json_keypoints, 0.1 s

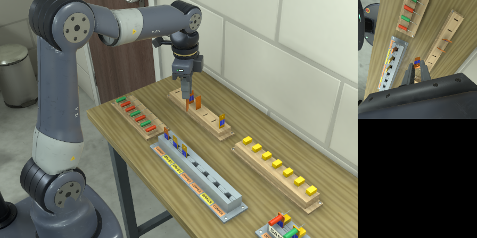R 490 46 153, 1 1 -100, 80 60 1, 17. Base. Camera -112 -703 827, 47 62 -62, 77 -63 -4
{"arm": {"points": [489.3, 45.1, 273.0, 475.5, 34.9, 152.8, 504.9, 56.9, 153.2]}, "base": [0.0, 0.0, 0.000]}

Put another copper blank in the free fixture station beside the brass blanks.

{"arm": {"points": [466.7, 13.3, 267.1, 460.4, 5.4, 147.1, 474.3, 19.9, 147.1]}, "base": [0.0, 0.1, 0.000]}
